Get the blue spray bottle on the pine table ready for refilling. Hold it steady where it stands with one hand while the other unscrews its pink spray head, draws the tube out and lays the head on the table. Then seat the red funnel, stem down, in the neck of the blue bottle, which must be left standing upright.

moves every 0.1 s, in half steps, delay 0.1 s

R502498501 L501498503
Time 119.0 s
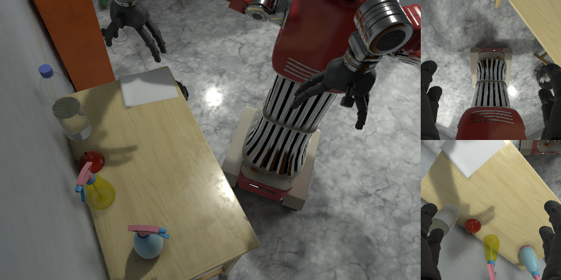C560 R460664419500600501594501466126t518426647i518574647m482574647r482426647e470642492 L579647359500600500406500534126t518574647i518426647m482426647r482574647e657604375

R502500489497504501500t500504500i500496500m500496500r500504500 L492500497496502502500t500496500i500504500m500504500r500496500
R505504470496510500500t500507500i500493500m500493500r500507500e498500485 L479506492492504505500t500495500i500505500m500505500r500495500
R506510442493518503500t500510500i500490500m500490500r500510500e496494465 L464516482486510510500t500495500i500505500m500505500r500495500
R505518413490528505500t500510500i500490500m500490500r500510500e496492446 L450526474475518517500t500496500i500504500m500504500r500496500
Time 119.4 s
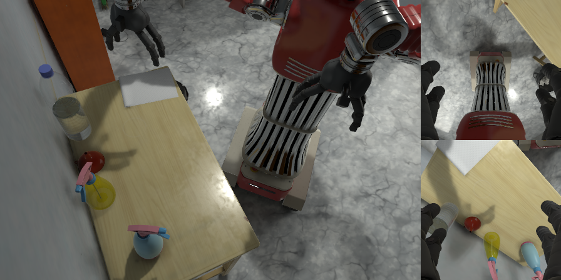C560 R461665415500600498592500461120t518432647i518568647m482568647r482432647e470641490 L576648357498600496407499536123t518570647i518430647m482430647r482570647e656604375

R507522391487536506500t500509500i500490500m500490500r500510500e500486436 L444534469466524524500t500497500i500504500m500504500r500496500
R504524387487538506500t500507500i500489500m500489500r500511500 L445534471464526527500t500497500
R503522382483540508500t500505500i500489500m500489500r500511500 L447530472462528531500t500491502i500516503m500516503r500484503
R504522384482542510500t500505500i500489500m500489500r500511500 L453526473461528532500t500501500i500500499m500500499r500499500
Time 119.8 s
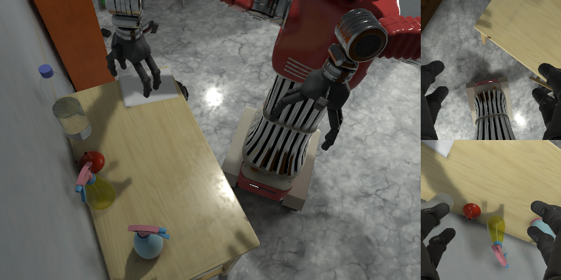C560 R461671392494599491579500439096t518443647i518555647m482555647r482445647e470638477 L563655350479594475415495553114t518565647i518435647m482435647r482565647e657606373

R505522383484542511500t500506500i500489500m500489500r500511500 L454526476460528534500t500498501i500505501m500505501r500495501
R505522383484540511500t500507500i500489500m500489500r500511500e525474414 L454524476462526535500t500503499i500493498m500493498r500507498
R508522382482538510500t500508500i500489500m500489500r500511500 L451522476463524536500t500501499
R507520384482536510500t500509500i500489500m500489500r500511500 L448518477465524537500
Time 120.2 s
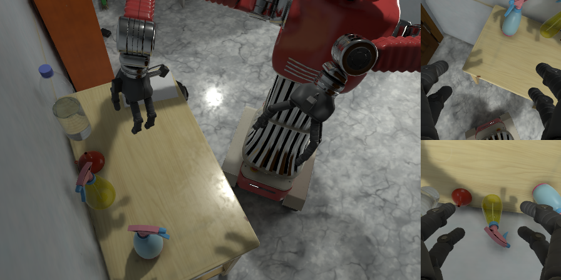C560 R462676366482597484558497418076t518450647i518542647m482542647r482458647e474632459 L552661343451576457429494570109t518564648i518438647m482438647r482561648e662608370

R511520384482534510500t500509500i500488500m500488500r500512500 L447516479466524535500
R516520387482530510500t500509500i500495500m500495500r500505500 L450514478470520533500
R526518391480522509500t500509500i500495500m500495500r500505500 L446512480473518532500
R535514392478514505500t500510500 L438510478472518534500e482604439
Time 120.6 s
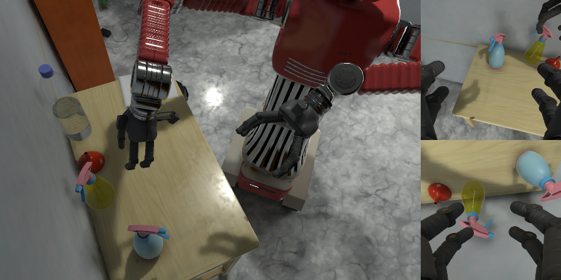C560 R465682341472593478537489408054t518461647i518532647m482532647r482468647e483631439 L540664338428549452443496582114t518565647i518435647m482435647r482565647e663615365

R546514397480502502500t500505500 L432510474473516532500
R554516406482488498500t500505500 L430512468476512530500
R548514426488482497500t500505499i500492498m500492498r500508498 L438508475485508521500
R529510450492488497500t500503500i500499500m500499500r500501500 L456506484
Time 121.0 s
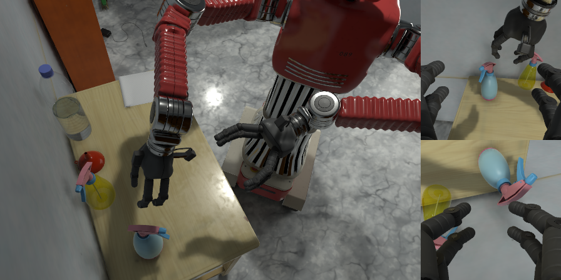C560 R475686319473590465539477411044t518469647i518530647m482530647r482470647e492635423 L525667332415524454453499588114t518565647i518435647m482435647r482565647e657636354

R516506467t500501500 L476502490495500504500
L490500496
Ri500502500m500502500r500498500
L501496503500500500500
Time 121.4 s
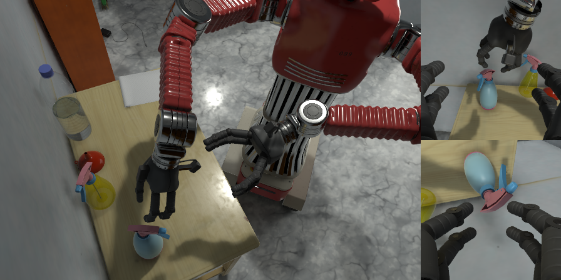C560 R478688313475589463542475413041t518471647i518528647m482528647r482472647e496638417 L520668330414521454453500588114t518565647i518435647m482435647r482565647e652643353

hold
hold
L502496501
hold
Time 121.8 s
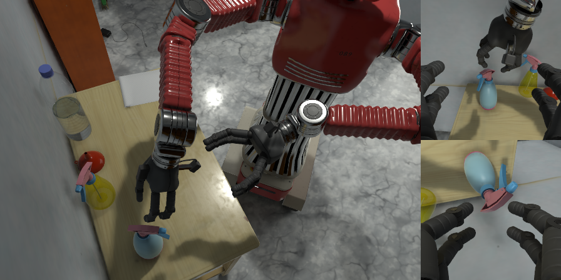C560 R478688313475589462542475413041t518471647i518529647m482529647r482471647e496638418 L520668330414521454453500588114t518565647i518435647m482435647r482565647e652643353

R501492503 L502492504
R501492503
hold
hold
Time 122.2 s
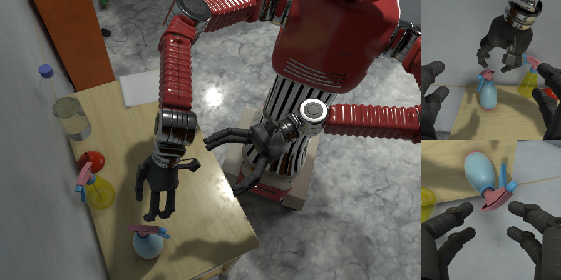C560 R478687313475589462542475413041t518471647i518529647m482529647r482471647e496638418 L520667330414521454453500588114t518565647i518435647m482435647r482565647e652642353

hold
R501496503 L502498501
L502502501e500516496
L502506501e506534490
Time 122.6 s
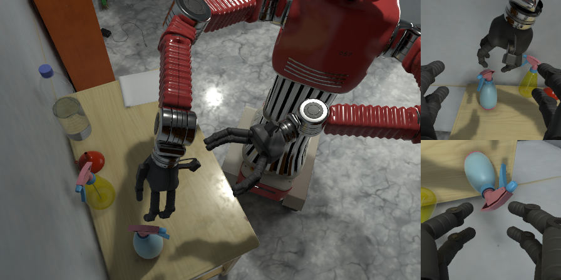C560 R478687313475589462542475413041t518471647i518529647m482529647r482471647e496638418 L520667330414521454453500588114t518565647i518435647m482435647r482565647e652642353

R502496501e503500499 L500512500e503544488
R502492501e503502499 L499512502e502546489
Re500510500 L501516503e500548488
Re498514499 L501520503e500550488
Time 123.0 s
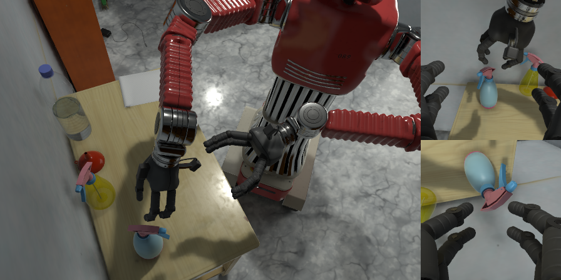C560 R479687313475589462542475413041t518471647i518529647m482529647r482471647e496638418 L520670330414521454453500588114t518565647i518435647m482435647r482565647e652650351

Re500514500 L501524503e500554488
Re500516500 L502526501e499556487
R501494503e498520499 L500530500502500501500e499560487
Re498520499 L500530500e499560487
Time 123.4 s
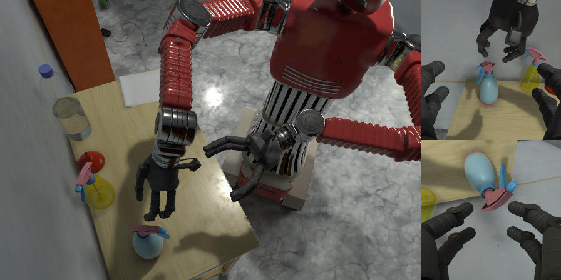C560 R478687313475589462542475413041t518471647i518529647m482529647r482471647e496642417 L520677330414521454453500588114t518565647i518435647m482435647r482565647e652662348

Re499520497 L501534503e499562487
Re499520497 L501536503e497566486
Re499520497 L500538500e496566488
Re500520496 L502540501e496566488
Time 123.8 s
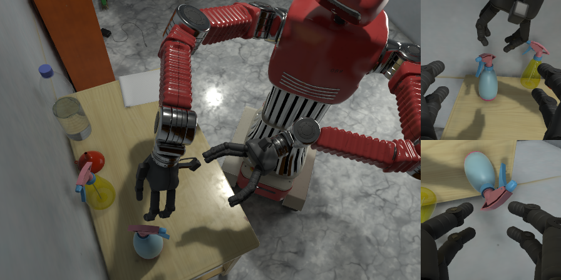C560 R478686313475589462542475413041t518471647i518529647m482529647r482471647e495646417 L520685330414521454453499588114t518565647i518435647m482435647r482565647e652675346

Re500520496 L502532501e497558489
Re500522496 L501532503e496556488
Re500524496 L499532502e496558488
Re500524496 L499536502e496560488
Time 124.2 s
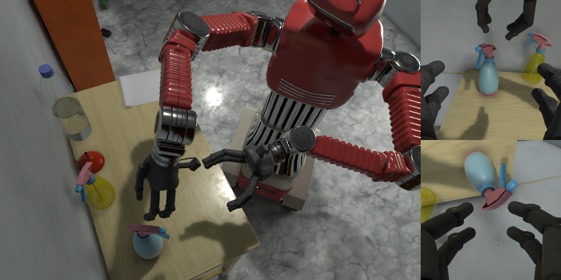C560 R478687313475589462542475413041t518471647i518529647m482529647r482471647e495651416 L520694330414521454453499588114t518565647i518435647m482435647r482565647e651688343

Re501522494 L502534501e496558488
Re503522495 L501534503e496558488
Re501524494 L502534501e493556489
Re501524494 L501530503e495554490
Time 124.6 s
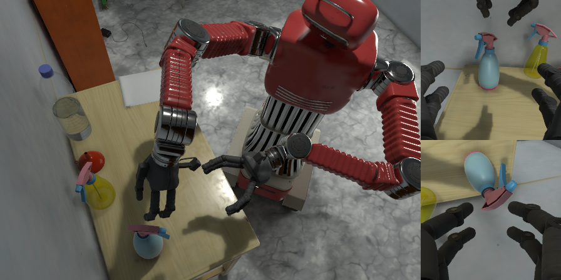C560 R478686313475589462542475413041t518471647i518529647m482529647r482471647e496655415 L520701330414521454453499588114t518565647i518435647m482435647r482565647e650700341

R501496503e501522494 L501528503e495552490
Re504522493 L501532503e493554489
Re505526492 L500534500e493556489
Re505528489 L502536501e491560487
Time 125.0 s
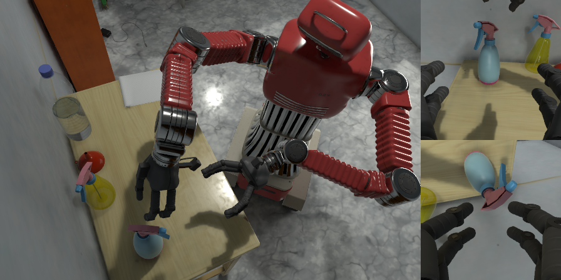C560 R478686314475589462542475413041t518471647i518529647m482529647r482471647e496660414 L520710330414521454453499588114t518565647i518435647m482435647r482565647e649712339

Re506526490 L501532503e490560489
Re506526490 L501532503e490560489
R502498501e507526488 L501532503e490558489
Re507526488 L501530503e489554488
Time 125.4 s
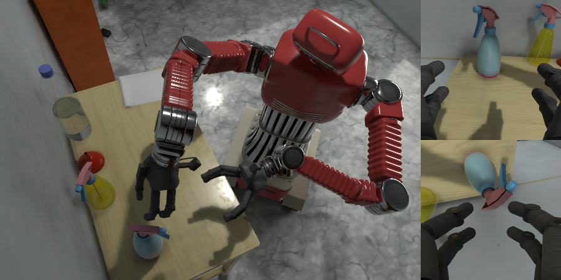C560 R478686314475589462542475413041t518471647i518529647m482529647r482471647e498666411 L520718330414521454453499588114t518565647i518435647m482435647r482565647e647725336

Re508526486 L501526503e489552488
Re508524486 L501522503e489548491
R501498503e508518491 L501520503e491542492
R501498503e507516493 L501516503e492536495
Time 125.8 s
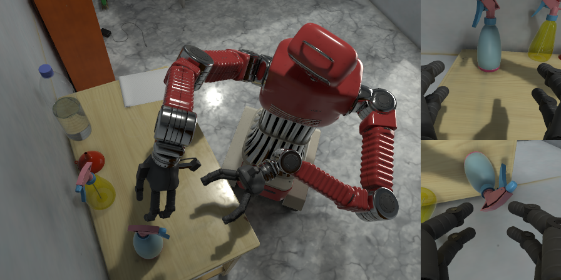C560 R478687313475589462542475413041t518471647i518529647m482529647r482471647e499671409 L520724330414521454453499588114t518565647i518435647m482435647r482565647e645735334

Re505514492 L500512500e493532496
R500498500 L501508503e496526500
R502500501 L502506504e496524500
Le497518501
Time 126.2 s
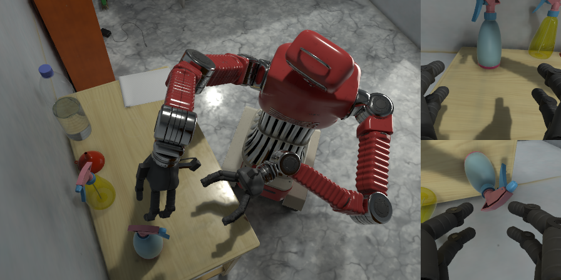C560 R478687313475589462542475413041t518471647i518529647m482529647r482471647e501674407 L520726330414521454453499588114t518565647i518435647m482435647r482565647e644742333

R500500500 L500502500498500499500
hold
L501498503
hold
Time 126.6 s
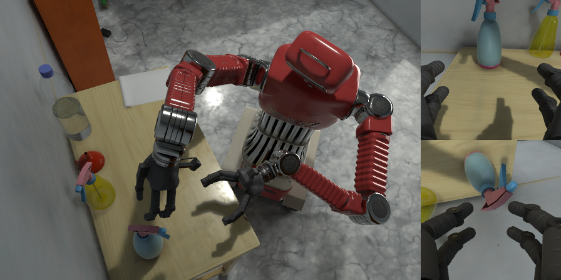C560 R478687314474589462542475413041t518471647i518529647m482529647r482471647e501674407 L520727331414521454453500588114t518565647i518435647m482435647r482565647e643744333

hold
R501502498498502499500 L484502492
R500506493499506497500 L462506481
R497512489499512494500 L444512469
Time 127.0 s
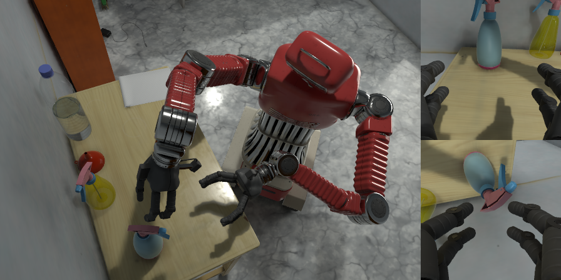C560 R478687313475589462541474412041t518471647i518529647m482529647r482471647e501674407 L518727329414521454453500588114t518565647i518435647m482435647r482565647e642744333

R500516486497516493500 L434512461500502500500
R498516485497516493500 L433512460
R499516483498516492500 L433512460501502503500
R500516481498516492500 L436512462501504503500
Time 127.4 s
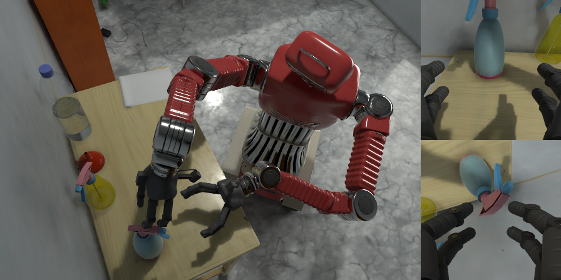C560 R478691309475590464529471409041t518471647i518529647m482529647r482471647e503676403 L503731321413521455454500589114t518565647i518435647m482435647r482565647e633743336

R498518485497516493500 L440510467
R499516487499514494500 L444508469
R497516489499512494500 L446510473t500497500i500502500m500502500r500498500
R499516490500508496500 L452510475t500494500i500505500m500505500r500495500
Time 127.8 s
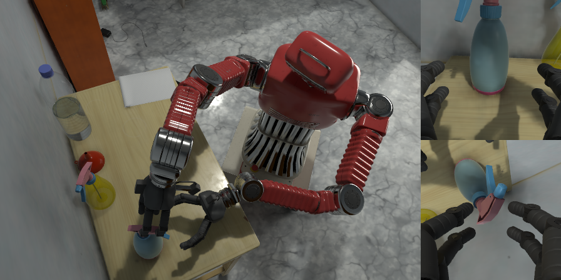C560 R477695306476591465517469406041t518471647i518529647m482529647r482471647e506679398 L490733313412521457456500590114t518565647i518435647m482435647r482565647e623742340

R497514493499506497500 L454508479i500505500m500505500
R497514498 L454506479i500505500m500505500r500495500
R496516500501502498500 L456506480i500505500m500505500r500495500
R496514500 L461506480t500499500i500505500m500505500r500495500
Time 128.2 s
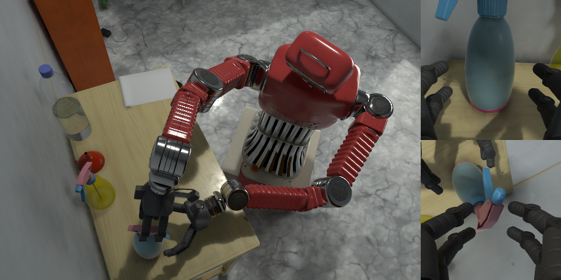C560 R477699304476591466513469406041t518471647i518529647m482529647r482471647e507681397 L480736308412521457456499590102t518559647i518441646m482441646r482559647e613739345

R499514497501500498500 L462508481t500498500i500505500m500505500r500495500
R497510501 L466506486t500497500i500506500m500506500r500495500
R497508501t500502500i500498500m500498500r500502500 L475502491t500496500i500506500m500506500r500495500
R500504500t500506500i500495500m500495500r500505500 Lt500496500i500506500m500506500r500495500
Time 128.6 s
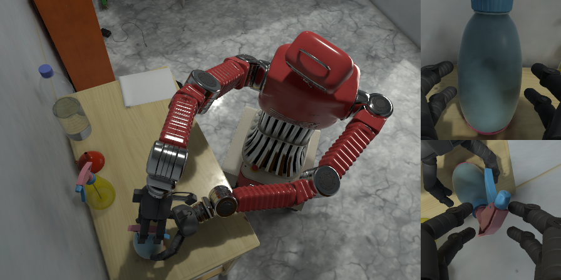C560 R476702304477592467512469406041t518471647i518529647m482529647r482471647e505683396 L473738305412520457456499590095t518557647i518446646m482446646r482554647e603735351

R499502502i500495500m500495500r500505500 L498496499t500496500i500506500m500506500r500495500
Rt500506500i500495500m500495500r500505500 Lt500496500i500506500m500506500r500495500
Rt500506500i500495500m500495500r500505500 Lt500496500i500505500m500506500r500495500
Rt500506500i500495500m500495500r500505500 Lt500496500i500505500m500501500r500495500
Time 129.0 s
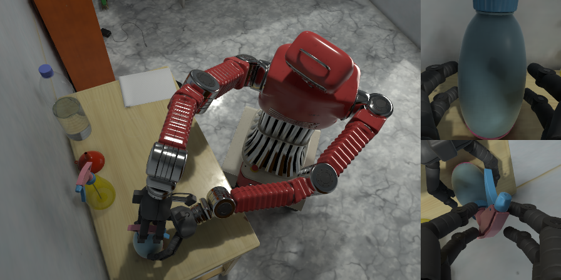C560 R476704304477592467512469406029t518478647i518524647m482524647r482476647e504683397 L471738304412520457456500590081t518551647i518454646m482453646r482548646e601734353

Rt500506500i500495500m500495500r500505500 Lt500496500i500505500r500499500
Rt500506500i500495500m500495500r500505500 Lt500496500i500505500
Rt500506500i500495500m500495500r500506500 Lt500496500i500501500
Rt500506500i500499500m500495500r500500499 Lt500496500
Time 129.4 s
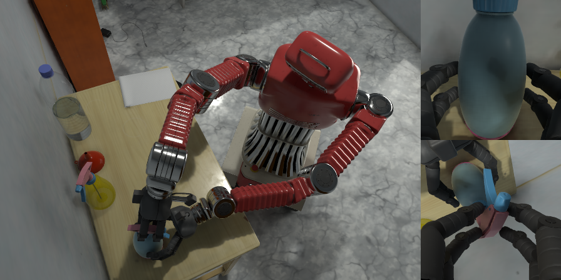C560 R476704304477592467512469406017t518486647i518519647m482518647r482480647e504683397 L471738304412520457456499590073t518547647i518458646m482453646r482548646e601734353

Rt500501500m500495500 Lt500496500
Rm500495500r500499499 Lt500495500
Rm500494500 Lt500493500i500511500m500512500r500489500
Rm500494499 Lt500478496i500534492m500534494r500466494
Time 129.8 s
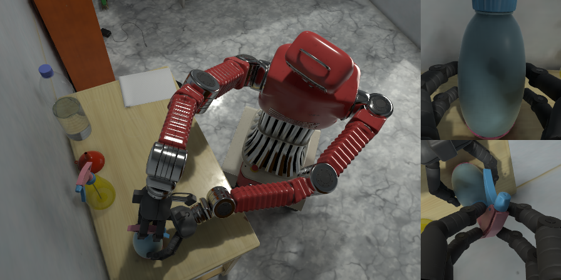C560 R476703304477592467512469406016t518487647i518520647m482513647r482481646e504683397 L471738304412520457456499590070t518543647i518457646m482453646r482548646e601734353

Rt500515493i500479491m500481491r500518493 Lt500464490i500552481m500553483r500448484
R502498501500498500500t500528484i500461478m500466477r500537480 Lt500460487i500555476m500557478r500443479
R502498501500496500500t500537475i500452465m500455463r500548467
R501496503500492500500i500453466m500456464r500546468 Lm500553479
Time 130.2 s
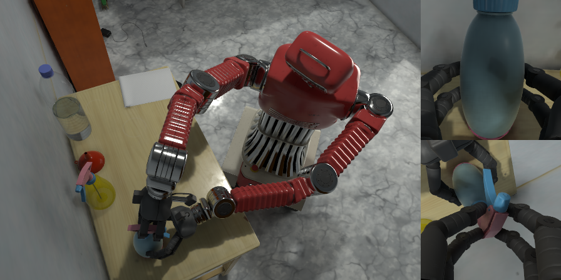C560 R476704304477592467513469406011t519489646i518516646m482510646r482483645e504683397 L472738304412521456455500590060t519539646i518463646m482459646r482542646e601734353

R500494504500486500500t499534477 L501498503500502500500i500551477
R500494504500480500500 Lt500465488
R500494504498474499500
R500494504498468499500
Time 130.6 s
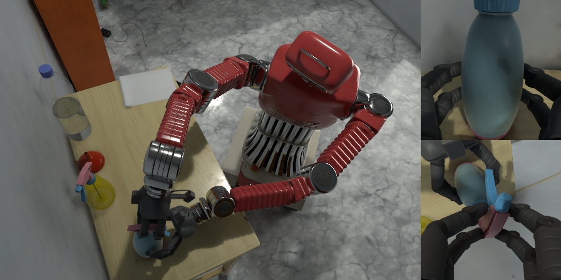C560 R476704304481592466522471407010t519491646i518517646m482509646r482483645e503683397 L471738303413521455454500589058t519538646i518464645m482460646r482542646e601734354

R499494506497466501500
R499494506497464501500
R497494508498462499500
R499494506498462499500 L502498504
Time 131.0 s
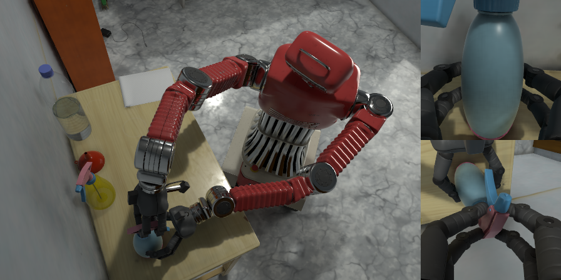C560 R476704305487592463539470413010t519491646i518517646m482509646r482483645e499684400 L471738303413521455454500589058t519538646i518464645m482460646r482542646e601734354

R499494506498462499500
R499494506498464499500
R497494505498468499500
R498496503498476499500
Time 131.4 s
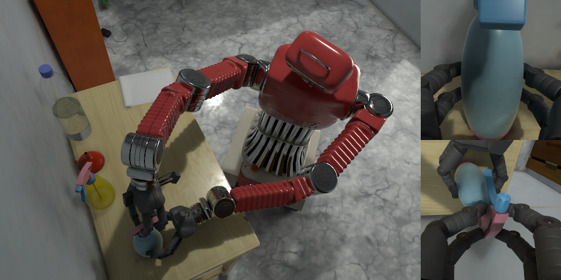C560 R475704306499592461562470428010t519490646i518516646m482510646r482483645e498685399 L471738303412521456455500589058t519538646i518464645m482460646r482542646e601734353

R501496503498488499500
hold
hold
Rt499526485i500462478m500464476r500537479
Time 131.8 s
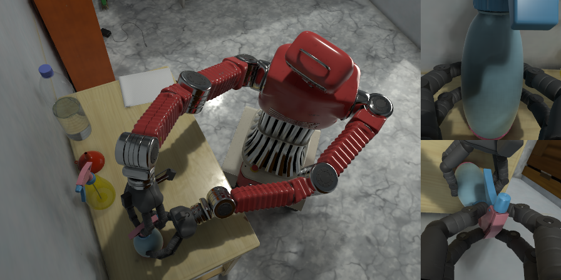C560 R475704306502592461568470433010t519490646i518516646m482510646r482483645e499686398 L472738303412521457456499590058t519538646i518464645m482460646r482542646e601734353

Rt500509496i500485495m500486494r500514495
Rt500499500i500500501m500500501r500500501
R499494502i500501500m500501500r500499500
Rt500500499
Ri500500499m500500499r500500499
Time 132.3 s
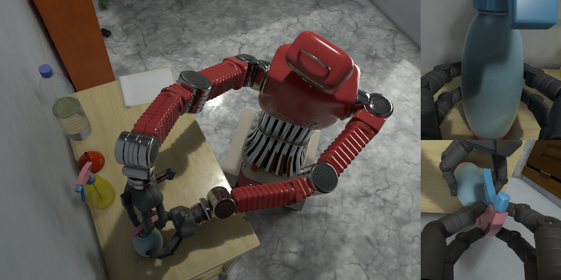C560 R475703306502592461568470433015t519487646i518518647m482512647r482481646e499686398 L472738304412521457456499590058t519538646i518464645m482460646r482542646e601734353

R502496501t500498499i500502499m500502499r500498499
Rt499492500i500506499m500509499r500493500
Rt499490500i500507500m500510500r500491501
Ri500504500
Rt500497501i500501501m500504501r500498501
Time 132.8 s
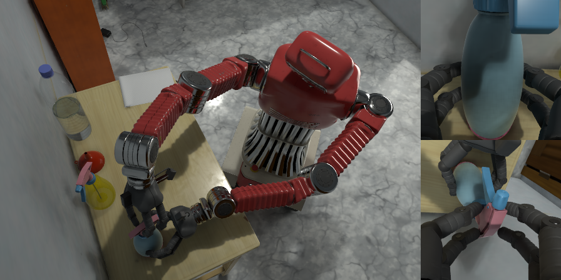C560 R475703306502592461568470433026t519480646i518523646m482518646r482476646e500686398 L471738304412521457456499590058t519538646i518464645m482460646r482542646e601734353

Ri500498500
R501496503501500503500r500503500
R501492503503494514500t500501500i500498500r500503500
R501486503507486526500r500503500
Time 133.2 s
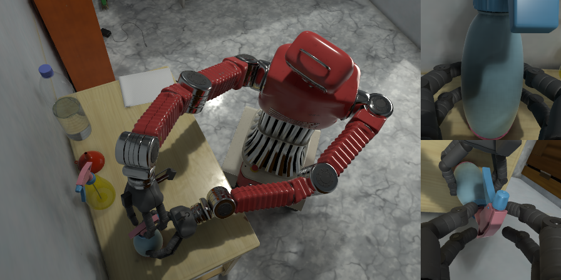C560 R475703306501592461569471433029t519477647i518523646m482522647r482474646e499686398 L471738304412521457456499590058t519538646i518464645m482460646r482542646e601734353

R501484503510474537500r500503500
R500484504512460541500
R495488508511448535500r500502500
R493492507511440528500 Li500550479
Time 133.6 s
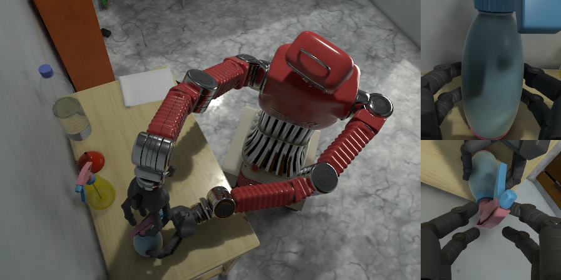C560 R474701307486593466584493447030t519478647i518524647m482522647r482477646e503683397 L471738304412521457456500590058t519538646i518464645m482460646r482542646e601734353

R487494509512430526500i500496499
R489494507513422529500i500495499
R488496504513418532500
R486498503512416533500i500494499
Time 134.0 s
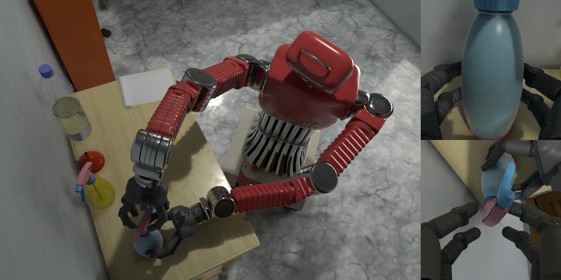C560 R472700308484593466598518501031t519478647i518525647m482522647r482478646e502683398 L471738304412521457456500590058t519538646i518464645m482460646r482542646e601734353

R487500499512416533500i500494499
R485500498512418533500i500494499
R489500491511416535500i500494499
R490500489512412538500
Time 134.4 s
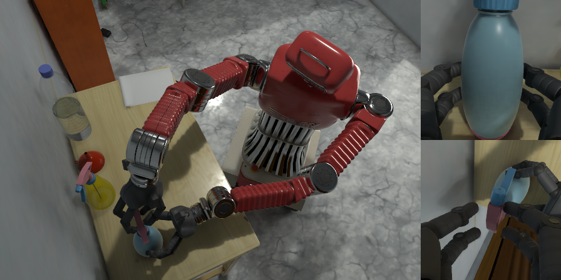C560 R470700308483592465578535552028t519478647i518522647m482522647r482478646e502684398 L471738304412521457456500590058t519538646i518464645m482460646r482542646e601734353

R495502490513410539500
R497504489514408542500
R499504487516404543500
R500504488517400544500i500497499
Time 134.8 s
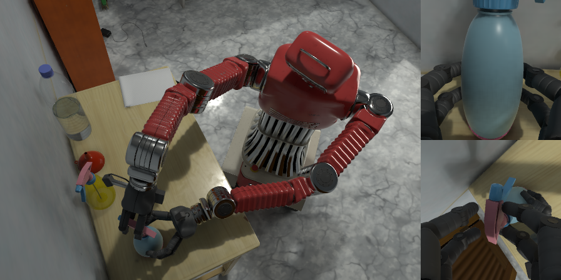C560 R468701305481590462507540591027t519478647i518521647m482522647r482478646e501685398 L471738304412521457456499590058t519538646i518464646m482460646r482542646e601734353

R506504487517402544500
R504504490517402544500
R505504492518408542500
R508502491518410542500
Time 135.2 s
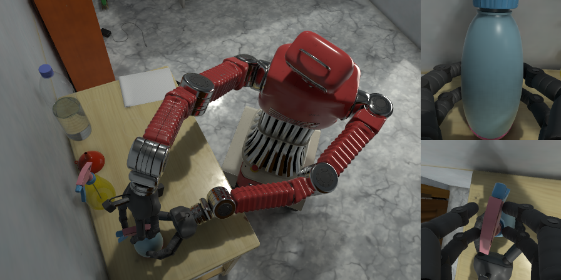C560 R469703302481590460434518573027t519478647i518521646m482522647r482478646e502686397 L472738303412521457456499590058t519538646i518464646m482460646r482542646e601734353

R511500490518414539500i500498499
R513500491516416538500
R513498494515420536500
R513498499517424534500
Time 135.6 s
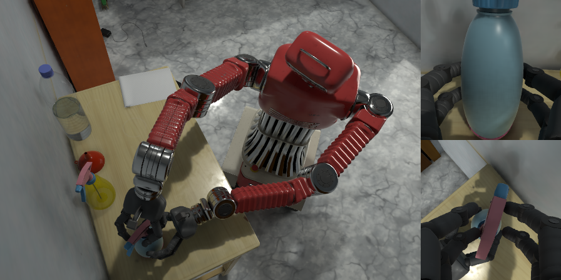C560 R471704300480589459403487520028t519478647i518522647m482522647r482478646e502687396 L472738303412521457456499590058t519537646i518464645m482460646r482542646e601734353

R515496498518422535500
R515494502519422533500
R515494507521418534500
R513492510519418533500
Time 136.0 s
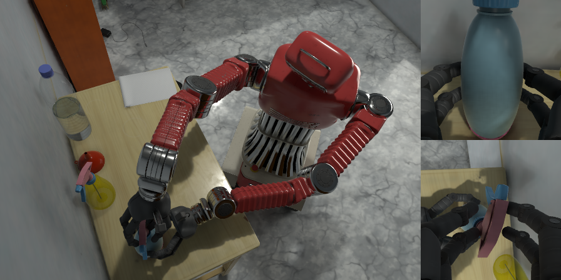C560 R474704300481590461414466462028t519478647i518522647m482522647r482477647e503687395 L472738303412521457456499590058t519537646i518464645m482460646r482542646e601734353

R508492510517420529500r500502500
R507492511514430523500
R507494511509450513500r500503500
R505494510505468503500 Lt499466490i501550479m501551480r501447479
